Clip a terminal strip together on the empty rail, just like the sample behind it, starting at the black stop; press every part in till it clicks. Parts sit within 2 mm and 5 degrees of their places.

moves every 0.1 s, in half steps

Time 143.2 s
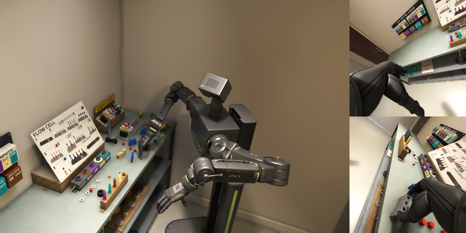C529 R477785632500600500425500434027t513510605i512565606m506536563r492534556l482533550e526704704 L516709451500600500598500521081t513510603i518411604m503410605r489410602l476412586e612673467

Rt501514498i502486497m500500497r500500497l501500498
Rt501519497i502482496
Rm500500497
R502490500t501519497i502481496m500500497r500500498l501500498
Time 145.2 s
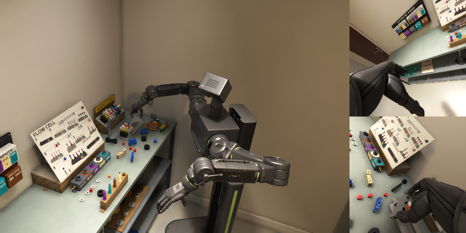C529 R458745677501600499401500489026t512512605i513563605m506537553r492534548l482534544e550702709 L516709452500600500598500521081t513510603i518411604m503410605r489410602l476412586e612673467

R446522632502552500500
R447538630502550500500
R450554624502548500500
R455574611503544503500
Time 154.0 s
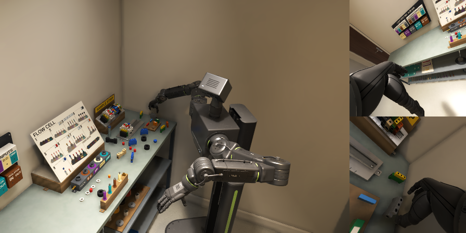C529 R484778760509599513419500558039t512504604i512575605m506536562r491534555l482533550e558702709 L516709452500600500598500521081t513510603i518411604m503410605r489410602l476412586e612673467

R500536498
R500536498t500504500i500496500
R500530498t500506500i500493500
R502520500
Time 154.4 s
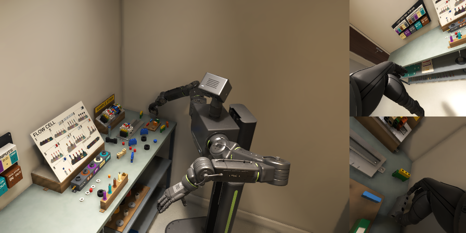C529 R484784760509599512419500558033t512508604i512571605m506536562r491534555l482533550e555703709 L516709452500600500598500521081t513510603i518411604m503410605r489410602l476412586e612673467

R502512500t500504500i500494500
Rt500504500i500495500
R500504498t500504500i500495500
Rt500504500i500495500
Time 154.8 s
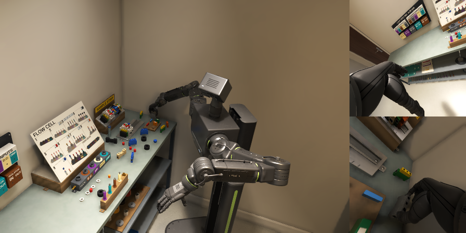C529 R484785760509599512419500558027t512511604i512566605m506536562r491534555l482533550e553703709 L516709452500600500598500521081t513510603i518411604m503410605r489410602l476412586e612673467

Rt501502500i501498500
Rt501509499i501491499m500500499r500500499l500500499
R502500500t501516498i502485497m500500497r500500497l501500498
Rt501518497i502482496
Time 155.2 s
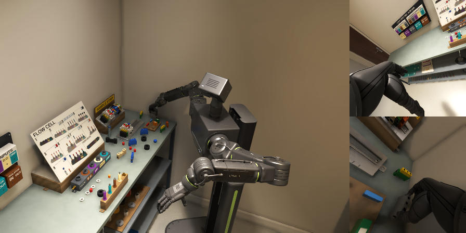C529 R484785760509599512419500558025t512513604i512564605m506536560r492534554l482533549e553703709 L516709452500600500598500521081t513510603i518411604m503410605r489410602l476412586e612673467

Rt501519497i502481496m500500497l501501498
Rm500500497r500500498l501500498
R500490498r500500498
R499474496m500500497r500500498l500500498
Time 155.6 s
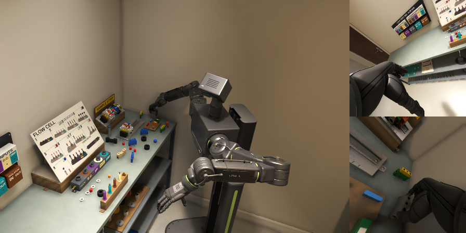C529 R484785760509599512419500558025t512513604i512564605m506536557r492534551l483533546e553703709 L516709452500600500598500521081t513510603i518411604m503410605r489410602l476412586e612673467

R489452485500498500500
R474434470500494500500m500500497r500500498l500500498
R455428445500490500500e521496498
R437434425500486500500
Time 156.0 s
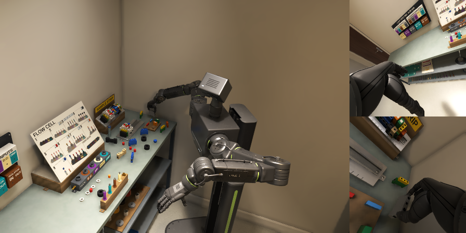C529 R479775755509599513417501555025t512513604i512564605m506536554r492534549l482533544e557701709 L516709452500600500598500521081t513510603i518411604m503410605r489410602l476412586e612673467

R424446407500484502500m500501499r500501498l500501499
R416462399500484500500
R411476392500482500500
R410486390500482500500
